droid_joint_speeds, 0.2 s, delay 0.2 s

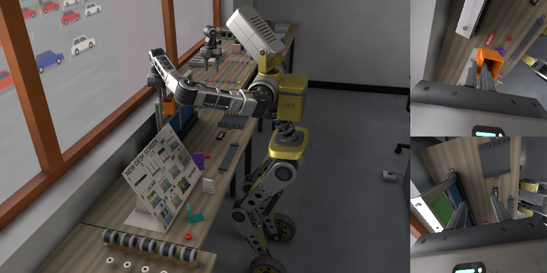R joints 116 60 -96 100 -74 104 -49, 419 -300 349, 0 0 -100, -100 -1 0, 52. L joints 111 35 -91 79 -73 101 150, 499 175 363, 1 -6 -100, -97 -24 1, 9. Torso joints 376. Base. Camera -236 1588 1055, 31 -81 -50, -94 -33 -4

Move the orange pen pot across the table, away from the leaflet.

[0.00, 0.00, 0.00, 0.00, 0.00, 0.00, 0.00, 0.53, -0.25, -0.11, -0.01, 0.62, -0.16, -0.30, -0.31, 0.95, 0.000, 0.000, 0.000, 0.00]
